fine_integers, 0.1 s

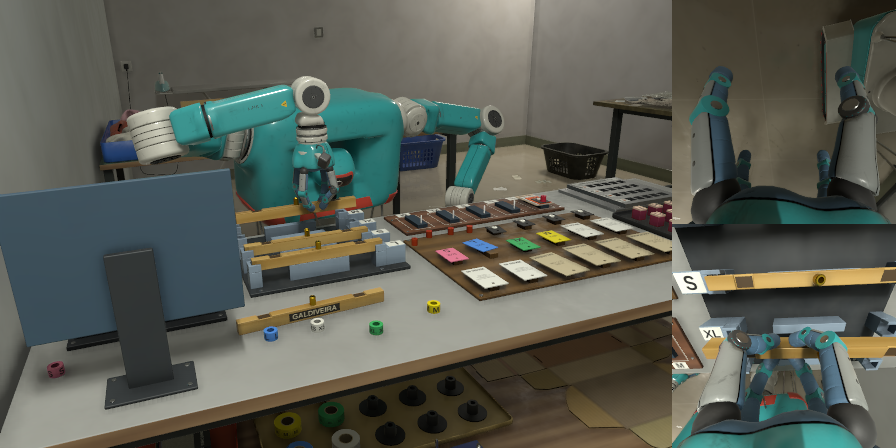R 406 -206 918, 0 0 -100, -85 -53 0, 17, tips 0 -15 120, 16 0 121, 0 16 121, -16 0 121. L 147 398 545, 0 0 -100, 55 -83 0, 126, tips 0 73 123, 73 0 123, 0 -73 123, -73 0 123. Base. Camera 1358 -677 1241, -83 45 -33, 49 87 -4
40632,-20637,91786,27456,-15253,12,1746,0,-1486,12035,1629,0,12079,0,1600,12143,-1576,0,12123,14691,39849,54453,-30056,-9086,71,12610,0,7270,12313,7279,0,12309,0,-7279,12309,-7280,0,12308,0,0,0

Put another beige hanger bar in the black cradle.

40061,-20316,89959,27715,-14770,3,253,0,818,10429,-1949,0,8987,0,-2099,8843,2016,0,8928,14694,39852,54474,-30055,-9085,69,12610,0,7274,12311,7282,0,12307,0,-7282,12307,-7281,0,12307,-4,-2,1
